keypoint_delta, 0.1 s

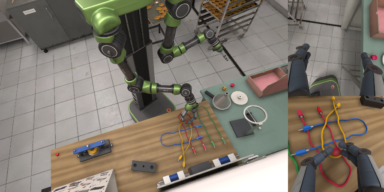R 189 1142 424, -27 71 -65, -96 -26 12, 15, tips 0 -16 145, 12 14 145, -12 18 146. L 528 1073 977, 54 82 18, 32 0 -95, 126, tips 0 75 145, 12 -74 147, -12 -74 147. Base. Camera 2047, -9 87 49, 99 10 0

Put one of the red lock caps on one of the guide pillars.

R448473465486496501515504498t500503499i500500500m500495498 L499500500501499500501499500 B500500500
